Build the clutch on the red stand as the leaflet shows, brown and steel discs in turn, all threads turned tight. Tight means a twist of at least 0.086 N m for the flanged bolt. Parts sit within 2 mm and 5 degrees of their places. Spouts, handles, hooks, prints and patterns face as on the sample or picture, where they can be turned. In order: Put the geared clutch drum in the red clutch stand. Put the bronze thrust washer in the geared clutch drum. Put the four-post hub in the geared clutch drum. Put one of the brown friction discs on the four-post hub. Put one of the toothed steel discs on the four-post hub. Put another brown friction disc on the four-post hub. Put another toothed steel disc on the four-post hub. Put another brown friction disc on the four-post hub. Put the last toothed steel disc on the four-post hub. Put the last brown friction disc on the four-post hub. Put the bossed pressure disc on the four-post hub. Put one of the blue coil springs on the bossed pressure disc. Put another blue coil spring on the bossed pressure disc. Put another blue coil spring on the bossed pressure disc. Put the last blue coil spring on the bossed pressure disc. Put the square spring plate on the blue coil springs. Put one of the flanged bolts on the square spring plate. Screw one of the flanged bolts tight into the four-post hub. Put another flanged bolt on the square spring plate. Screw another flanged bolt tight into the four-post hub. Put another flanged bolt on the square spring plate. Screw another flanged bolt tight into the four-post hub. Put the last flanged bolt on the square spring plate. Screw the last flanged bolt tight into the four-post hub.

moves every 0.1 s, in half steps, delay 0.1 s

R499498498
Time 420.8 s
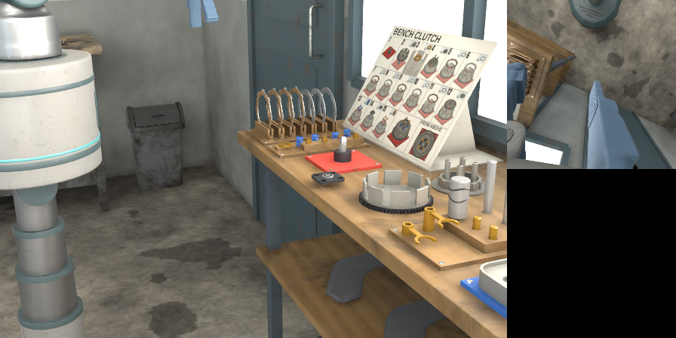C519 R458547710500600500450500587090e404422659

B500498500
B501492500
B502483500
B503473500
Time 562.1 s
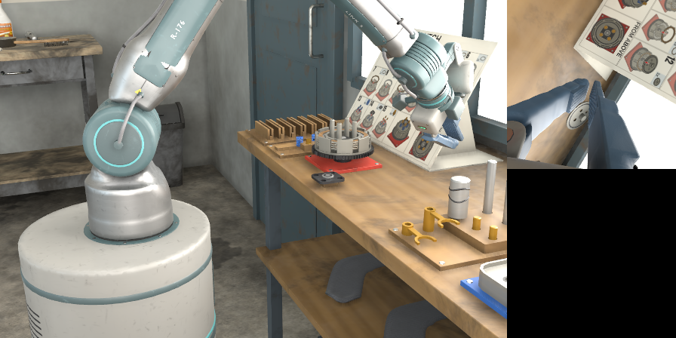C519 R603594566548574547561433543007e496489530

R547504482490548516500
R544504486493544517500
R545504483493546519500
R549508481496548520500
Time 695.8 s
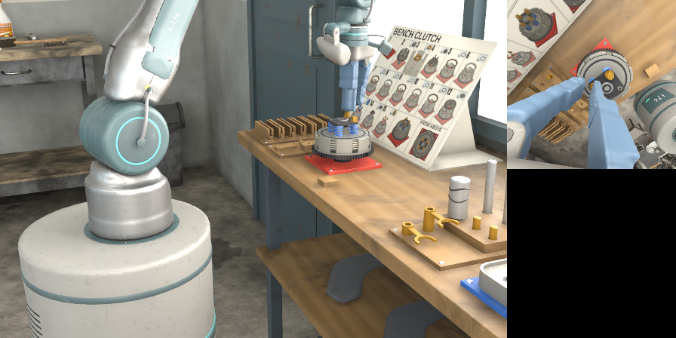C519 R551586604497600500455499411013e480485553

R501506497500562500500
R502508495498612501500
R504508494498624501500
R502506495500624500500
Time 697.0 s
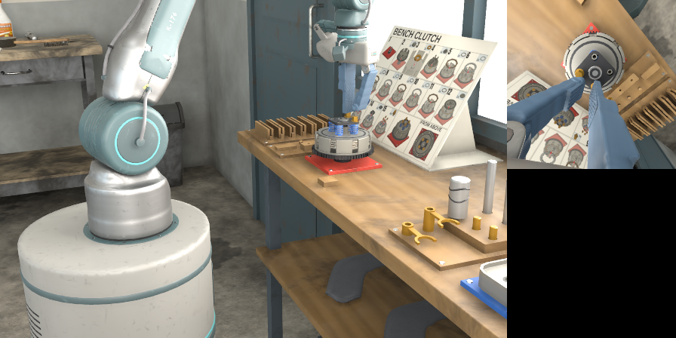C519 R551586602500600502449498586013e479484552

R492506497500624500500
R493506499500624500500
R493506499500624500500
R494506501500624500500
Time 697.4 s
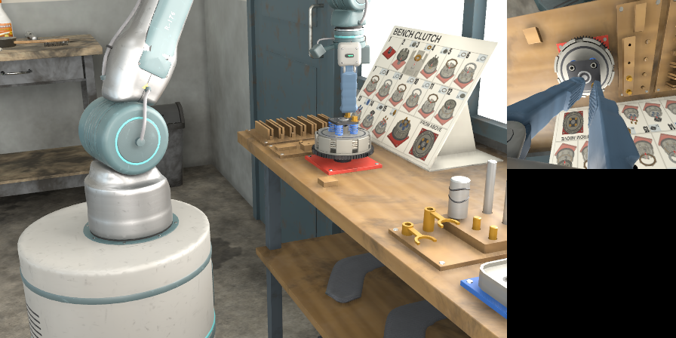C519 R550586602501600500533499595013e478483552

R496506500500624500500
R496506502500624500500
R497506504500624500500
R498506505500624500500
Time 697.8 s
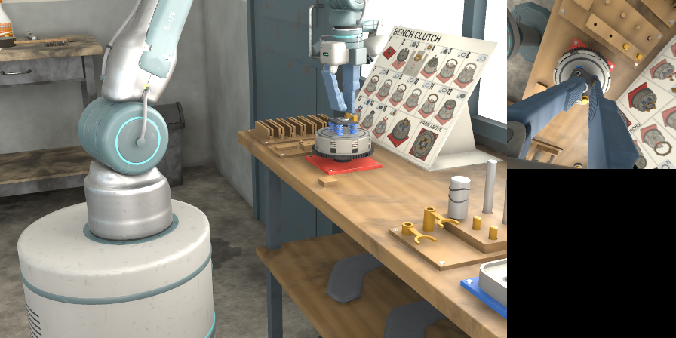C519 R549586603501600499593500537013e478484553

R500506504498624501500
R500506504500624500500
R502506504500618500500
R501506502500578500500
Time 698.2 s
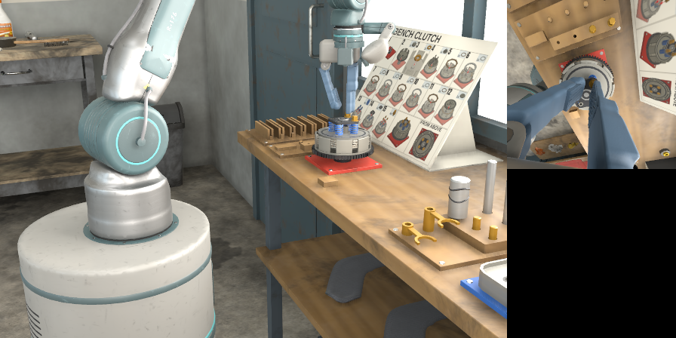C519 R549586604499600499588500453013e479484553

hold
hold
hold
R496498497500454500500
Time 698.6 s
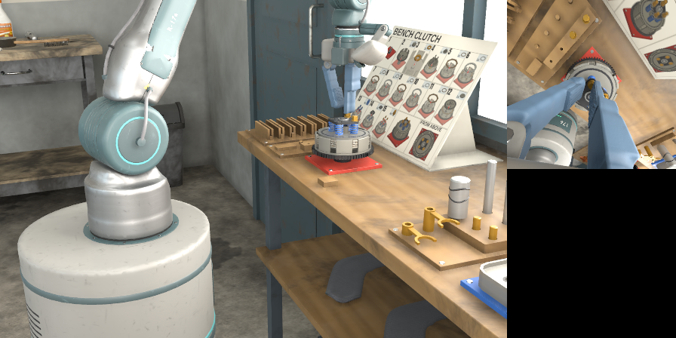C519 R550586604498600498575500434013e480485554

R496490495500406500500
R496488495502380499500
R497492493502378499500
R498496492502378499500
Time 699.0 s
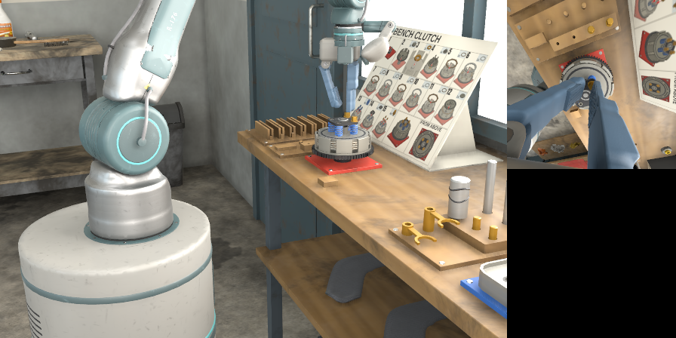C519 R549585603500600499600500492013e478484552

R500498496500378500500
R500496496500378500500
R503498496500380500500
R505496496502380499500
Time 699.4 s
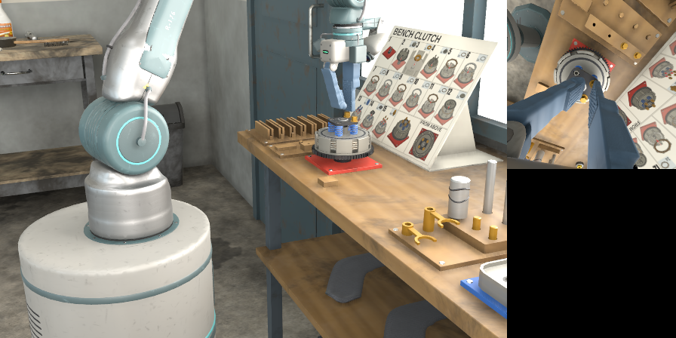C519 R550585602501600499570500571013e477483552

R503498496500378500500
R503498496500378500500
R504500498500378500500
R504498500500380500500
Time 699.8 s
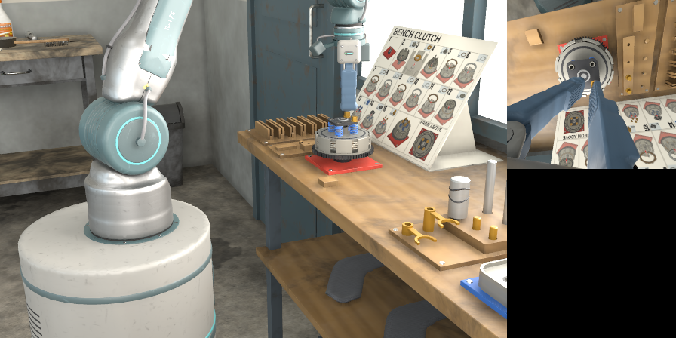C519 R551585602501600501492499600013e478483551

R504498503500380500500
R502498504500378500500
R499498503500378500500
R499496503500378500500
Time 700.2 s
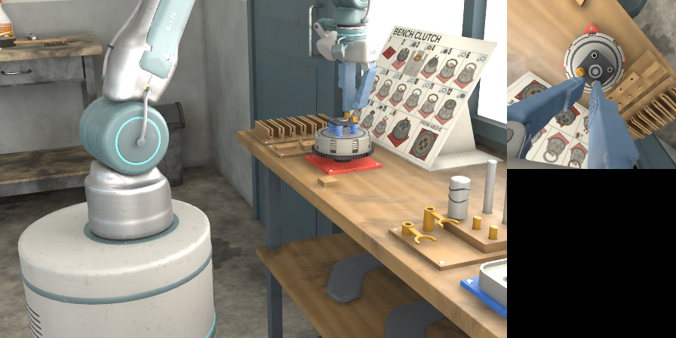C519 R552585603500600502419499558013e479484552

R499498503500378500500
R499498503501378502500
R496498502501380502500
R496498502500380500500
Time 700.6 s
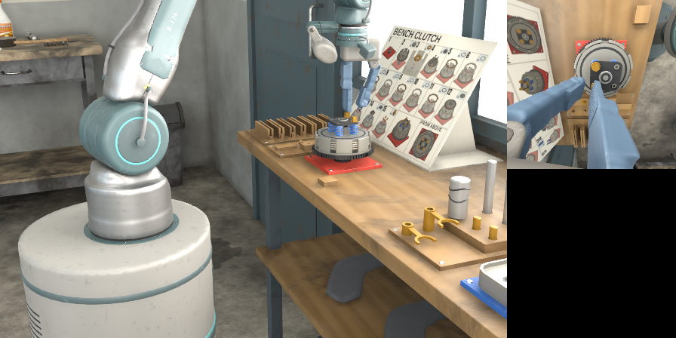C519 R552585604498600502403498475013e480485553

R495498503500378500500
R495504503500378500500
R496510500502396499500
R497510499500476500500
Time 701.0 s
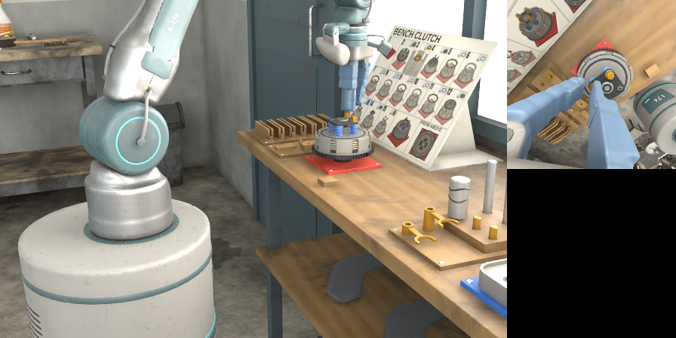C519 R551586604497600500455499411013e480485554

R500508496500562500500
R502508495500612500500
R501508493500624500500
R502508495500624500500
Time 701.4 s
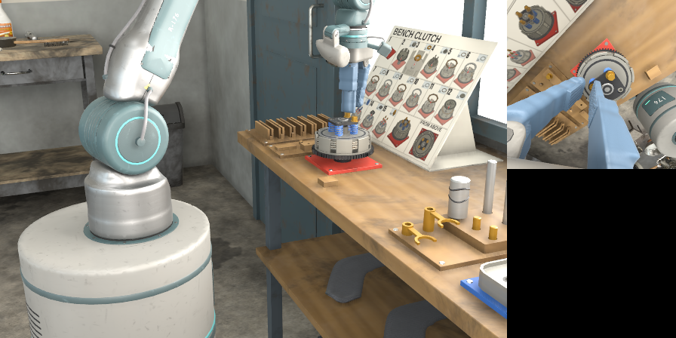C519 R551586604498600501423499436013e480485553

R502506495500624500500
R499506494500624500500
R499506494500624500500
R499506494499624498500
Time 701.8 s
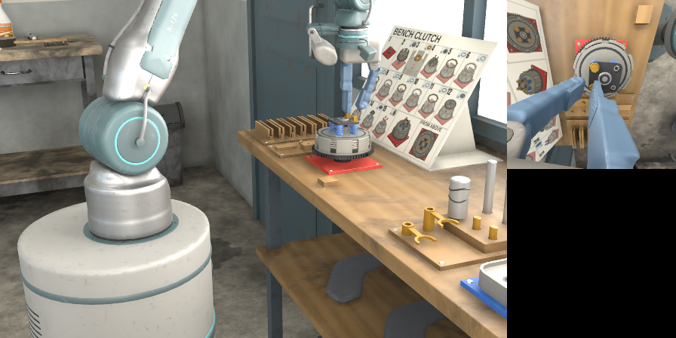C519 R551586603499600502401498517013e480484552

R499506494499624498500
R497506495500624500500
R497506495500624500500
R496506495500624500500
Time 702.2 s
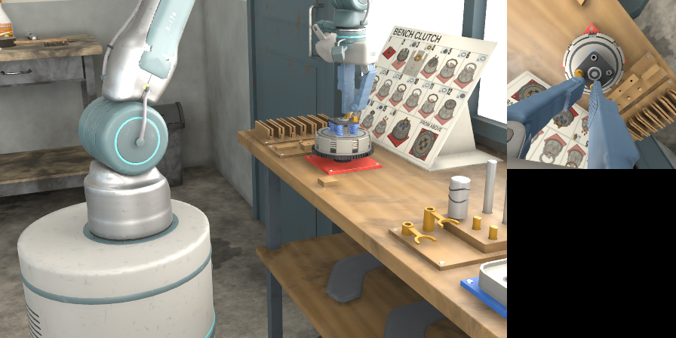C519 R551586602500600502449499586013e479484552

R494506496499624498500
R493506499499626498500
R492506502500626500500
R492506502500624500500
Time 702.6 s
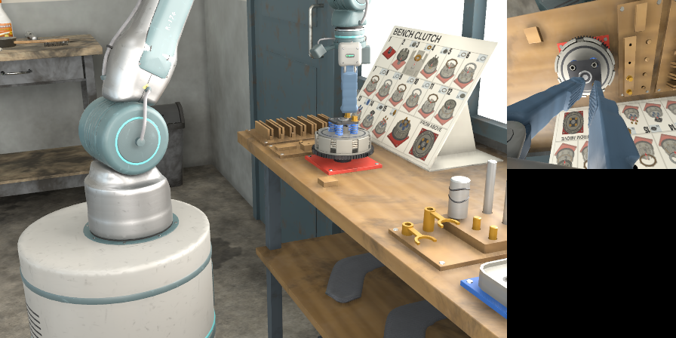C519 R550586602501600500533500594013e478484552

R495506503500624500500
R495506503500624500500
R497506504500624500500
R497506504500624500500
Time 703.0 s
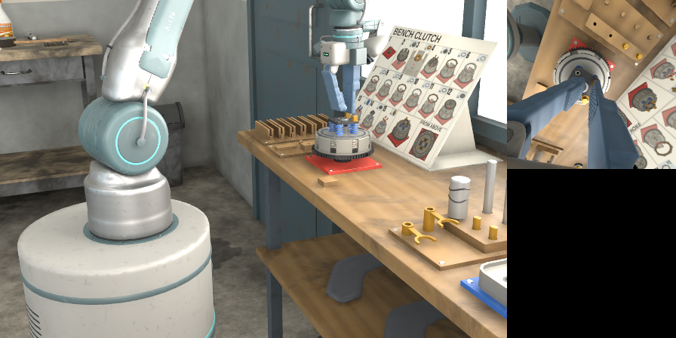C519 R549586603500600499593500536013e478484553

R498506505500624500500
R500506504500624500500
R500506504500616500500
R499506503500576500500
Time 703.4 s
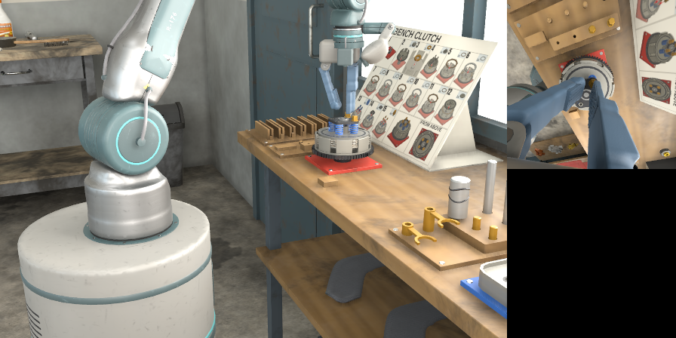C519 R550586603499600499588500453013e479484553

R498506501500532500500
hold
hold
R496498497500454500500
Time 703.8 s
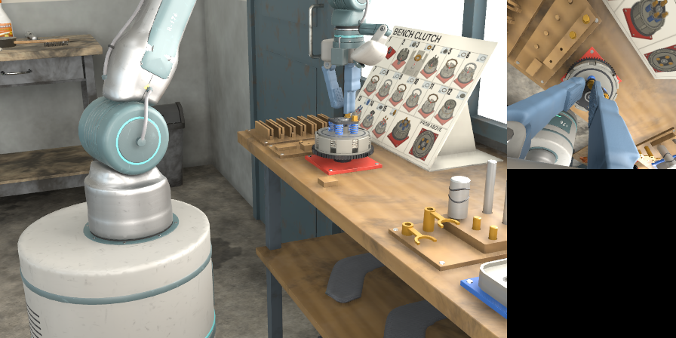C519 R550586604499600499575500434013e479485554

R496490495500408500500
R496490495500386500500
R497492495500384500500
R499496494500382500500
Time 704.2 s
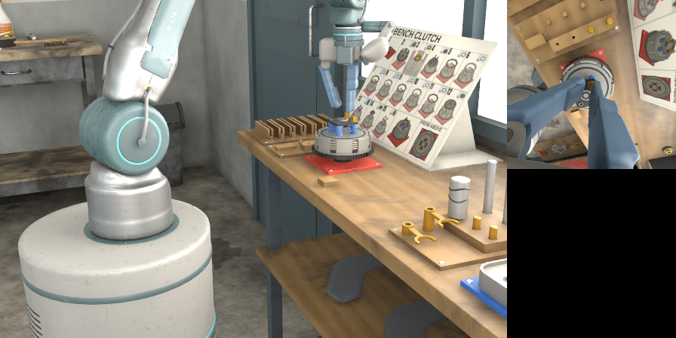C519 R549585603500600498599500490013e478484553

R499496494502382499500
R500498496502382499500
R502496495500382500500
R503498496500382500500
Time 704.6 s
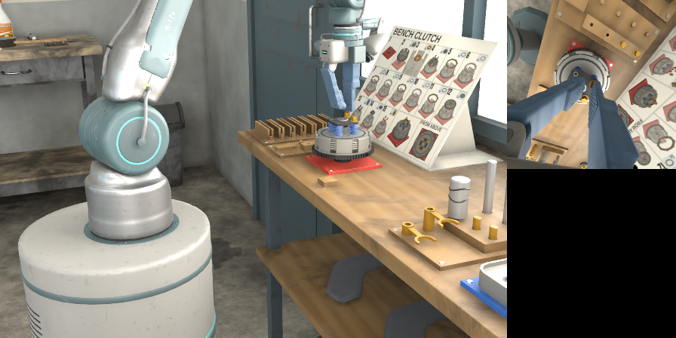C519 R549585602501600500574499567013e477483552

R503498496500382500500
R503498496500382500500
R504498498500384500500
R504498500500384500500
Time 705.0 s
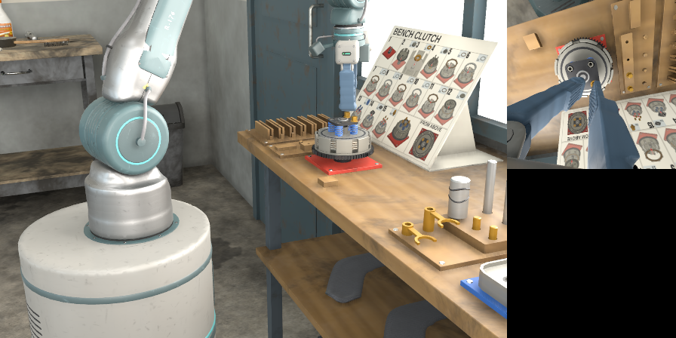C519 R550585602501600501499499600013e478483551

R503498501500382500500
R503498501500382500500
R502498504500382500500
R500498504500382500500
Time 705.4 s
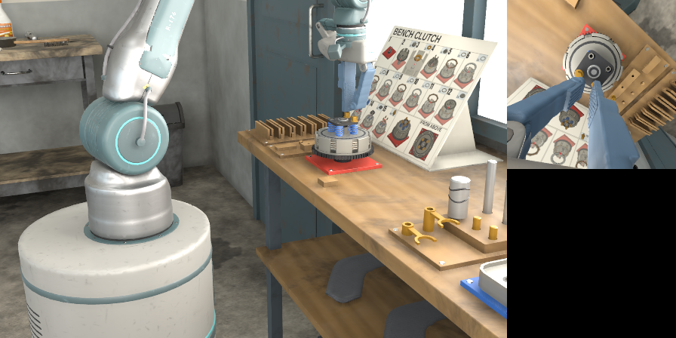C519 R551585602500600502425499566013e479484552

R499498503500382500500
R498498501500384500500
R496498502500384500500
R497498504501382502500
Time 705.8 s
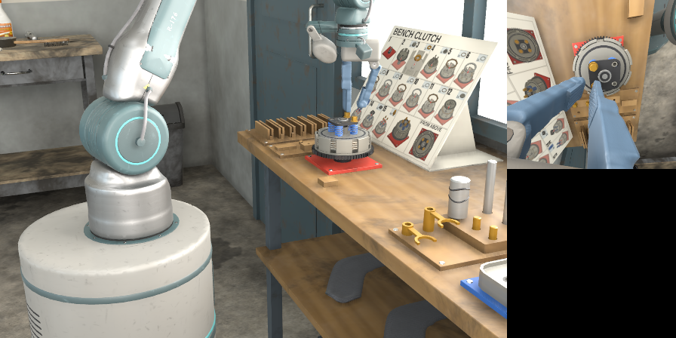C519 R552585603499600502401499489013e480484552

R495498503498386505500
R489498496484406519500
R482498491466426532500
R481500489452436534500
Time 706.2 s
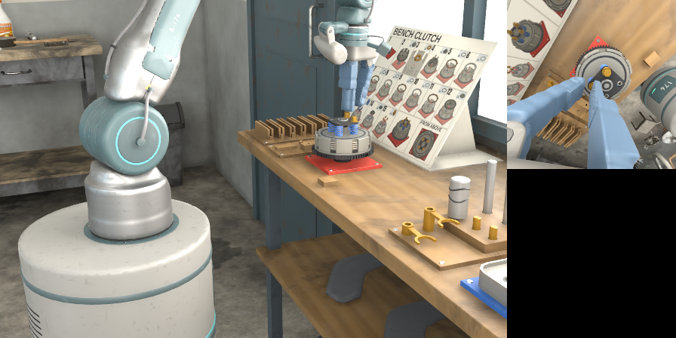C519 R550585603491599492434488425013e485489558

R484500490449442529500
R488498493466464516500
R493496495
hold
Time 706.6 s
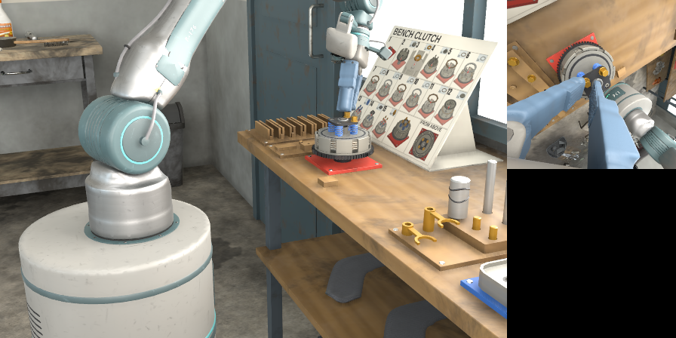C519 R548585602482590461466457416013e490497568

hold
hold
hold
R499500498
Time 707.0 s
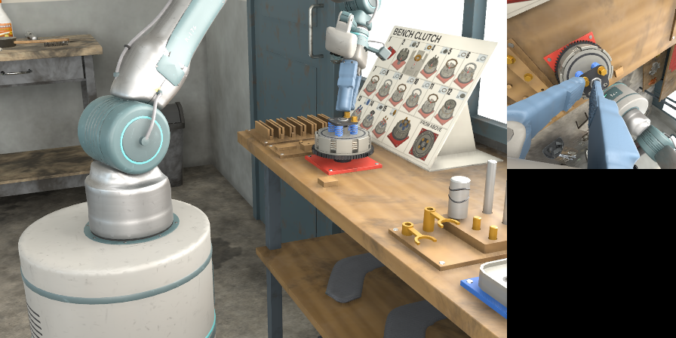C519 R547585602482590461466457416013e490497568

hold
hold
hold
R496502497500490500500
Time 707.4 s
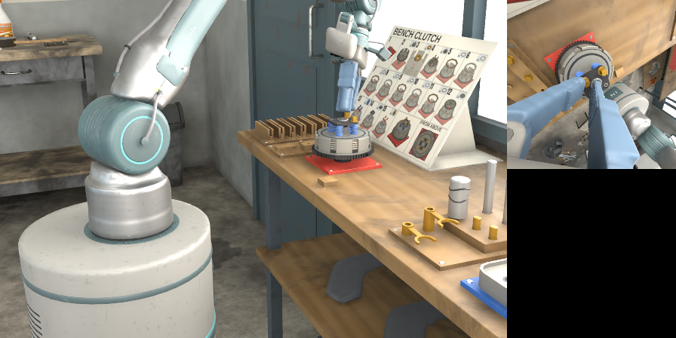C519 R547585602482590461466457416013e490497568

R496508497500480500500
R496510495499476498500
R496510495499478498500
R496508497
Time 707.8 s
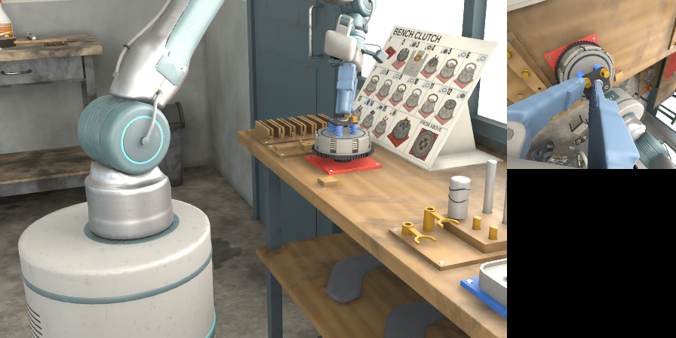C519 R547587601487590459476457413013e488496569

R499508498500496500500
hold
hold
R499500498500500500494
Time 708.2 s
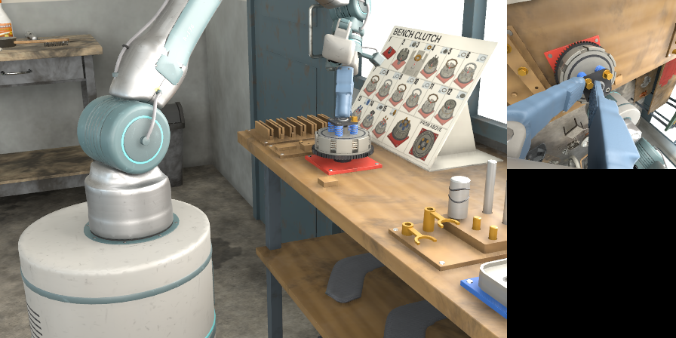C519 R547589602489590458480457412013e488496569

R499500498500500500494
R499500498502500499494
hold
R499500498500500500494
R499500498500500500495
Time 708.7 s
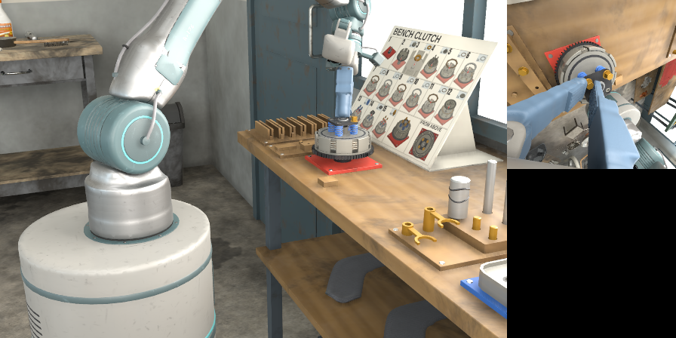C519 R547589602489590458480457412010e488496569

R499500498500500500495
R499500498500500500495
hold
hold
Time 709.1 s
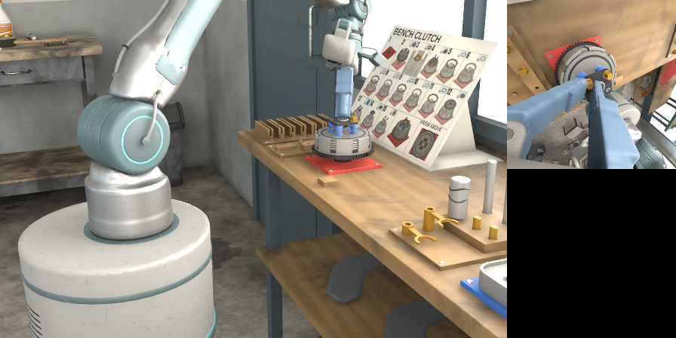C519 R547589602489590458480456412009e488496569

hold
hold
R497506499502522499500
R496512502502544499500
R496514502501560502500
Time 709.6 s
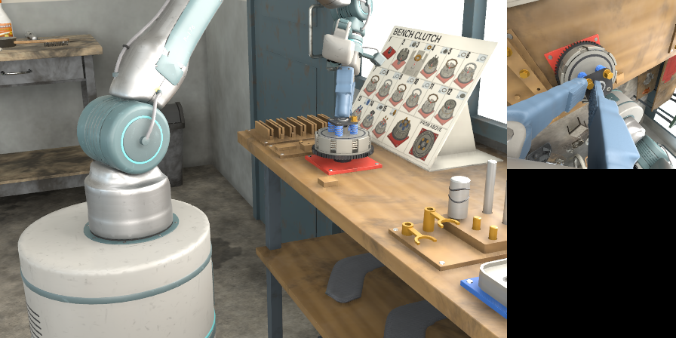C519 R547589602484590461467457416009e490497569

R495514503501566502500
R496514502501570502500
R496514502500570500500
R497514504500570500500
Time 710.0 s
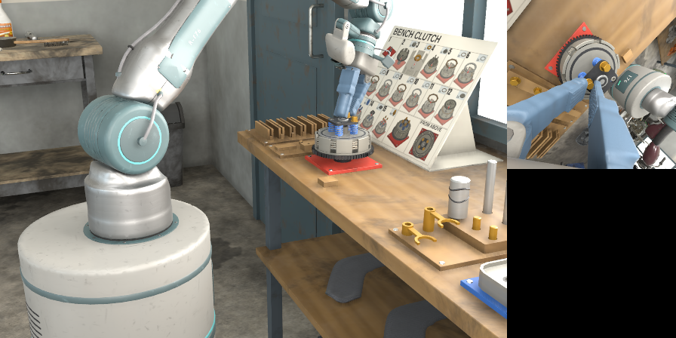C519 R547589604467590472433457440009e496500568

R497514504502572499500
R497514504503572501500
R499514503503570501500
R498514501500560500500
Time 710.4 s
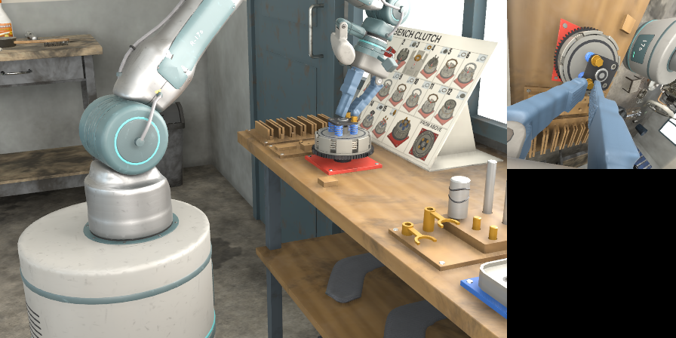C519 R547589605459591492412458478009e498499563

R500514500500548500500
R497514499500528500500
hold
hold
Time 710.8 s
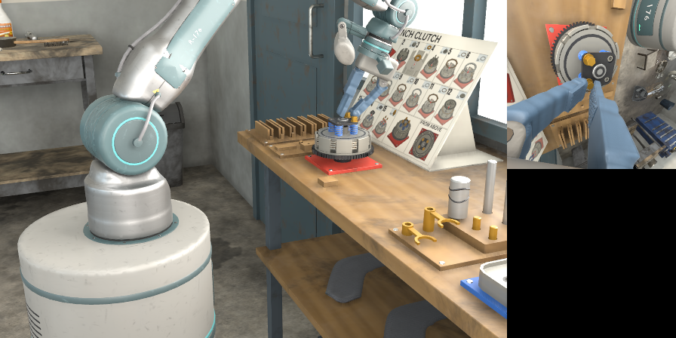C519 R548589606458591501409458498009e498498560

R497512499500526500500
R500512500500552500500
R502512499503560501500
R501512497501552502500
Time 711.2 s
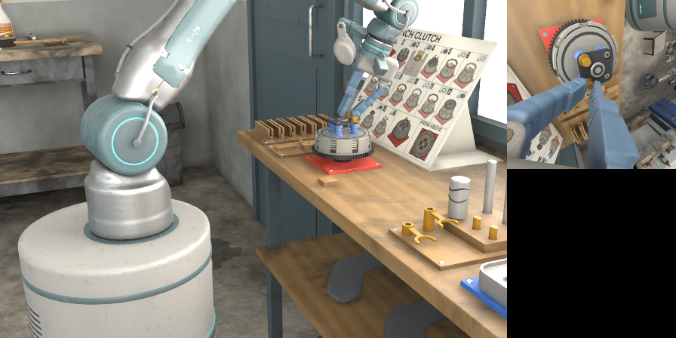C519 R548589607460591513412458523009e497495556

R499514498500534500500
hold
hold
hold
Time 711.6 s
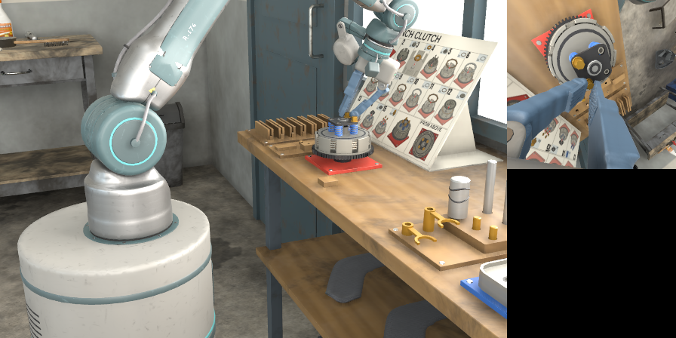C519 R549589607463591518416458536009e495494554

R496510495501500502510
R496508495501500502504
R496506495
R496502495
R496500497
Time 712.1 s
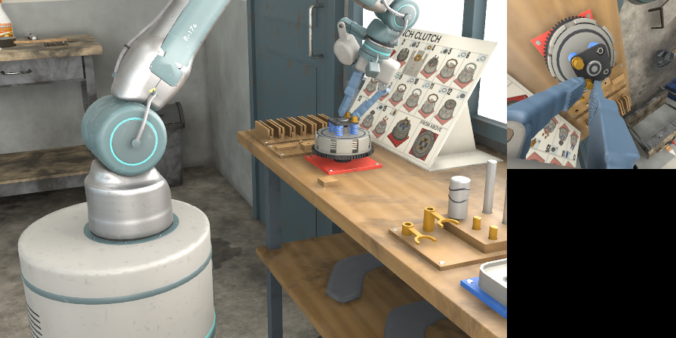C519 R549589607462591519417458535013e495494554

R496496497
R496486497
R496476497500498500500
R496474497500488500500
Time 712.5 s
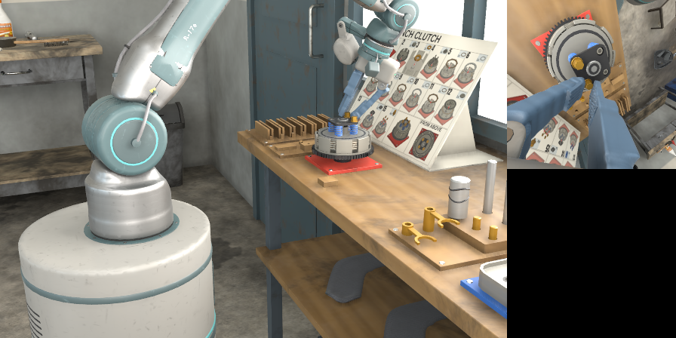C519 R548587606462591519417458535013e494493554

R496482495500472500500
R495492494498446501500
R493496490497420499500
R492498488498404501500
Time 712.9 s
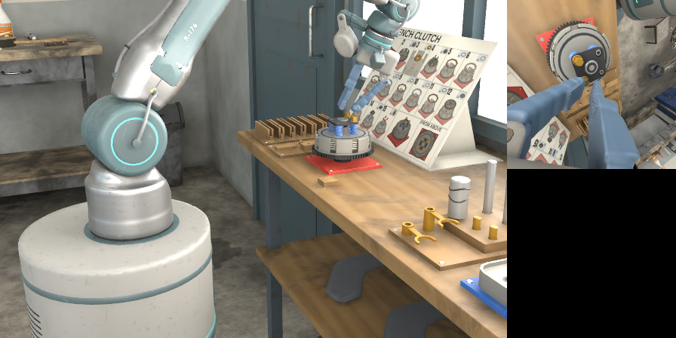C519 R548584605458591507410458511013e496496558

R492498488498398501500
R495500489497394504500
R497498488499394503500
R499500489499396503500
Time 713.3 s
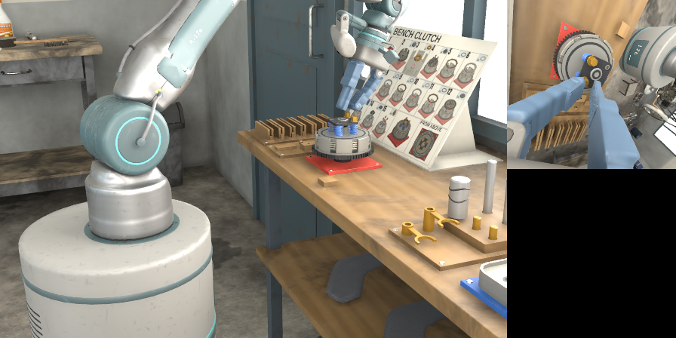C519 R547585603464590476426457448013e495499566

R500500491500404500500
R501502493500422500500
R502500495500444500500
R500498496500470500500
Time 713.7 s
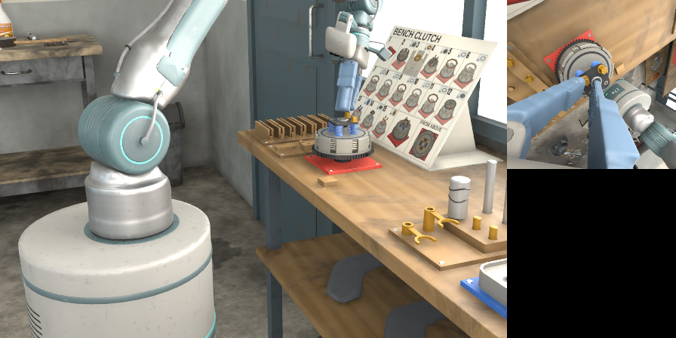C519 R547585602484590460470457415013e489496569

R499498498
R499498498
hold
R498498496502496499500
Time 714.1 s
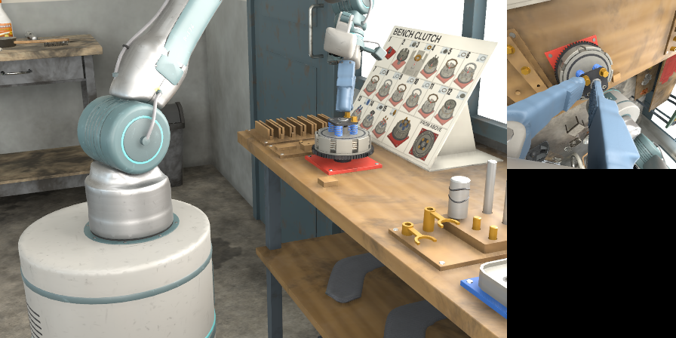C519 R547585602487590459478457413013e488496569

R500500496502480499500
R501500493501464497500
R501506493499464498500
R500510496499472498500
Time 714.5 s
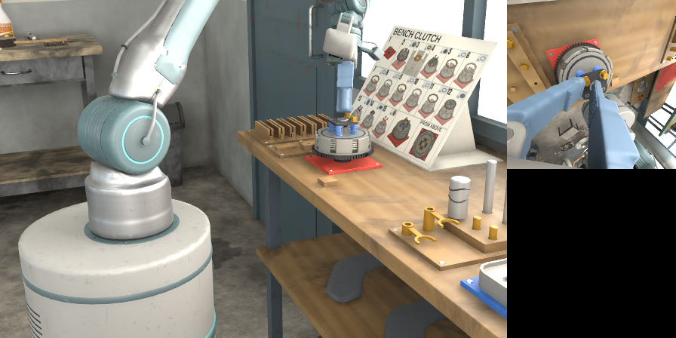C519 R548586601495590458492457410013e485494568

R501514497500484500500
R499512498
R499508498
hold
